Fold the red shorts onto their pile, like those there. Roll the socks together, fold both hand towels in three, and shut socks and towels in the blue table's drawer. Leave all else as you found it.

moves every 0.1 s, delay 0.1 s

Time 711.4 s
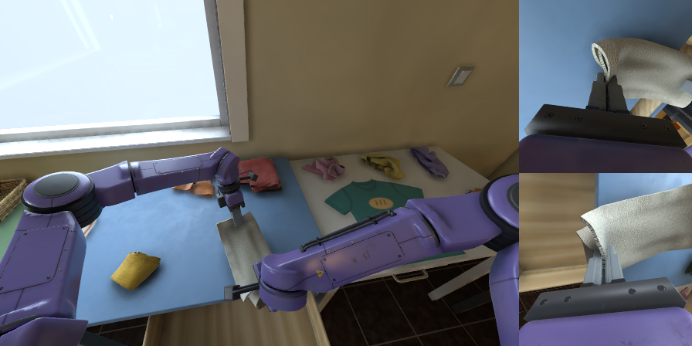C541 R501642294486595528457469585008e587555284 L478642340514595473545470416008e404572305 E509541

R531500501498485499500 L508500486501484501500
R531500501498485498500 L508500485501485501500
R530500501499485498500 L508499485501485501500
R530500501499485498500 L509499485501485501500e490505495
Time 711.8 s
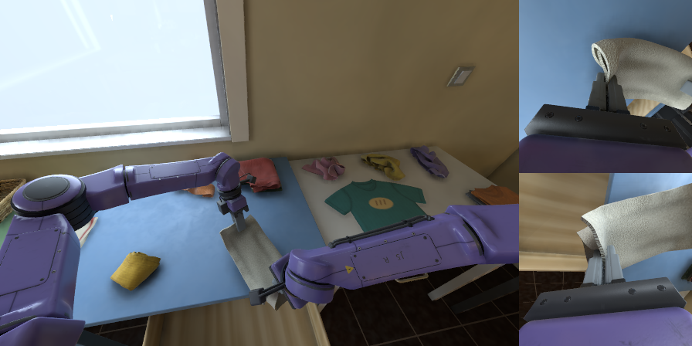C541 R511642294483596523444471577008e598555277 L481642335518596477559471425008e401573304 E509541

R530500502499485499500 L509500484501484501500
R530500503498484499500 L510500484501484501500
R530500504498484499500 L510500483501484501500
R530500504499484498500 L511500483501485501500
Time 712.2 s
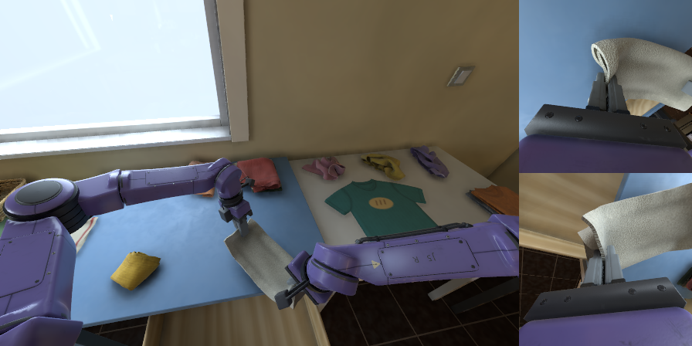C541 R521642295480596519431472567008e608555268 L484642331520596482571473435008e399574303 E509541

R530499505499484498500 L510500482501485501500
R529500505499484498500 L511500482501485502500
R528500505499484498500 L511500482501484502500
R528500505499484498500 L513500482501484502500
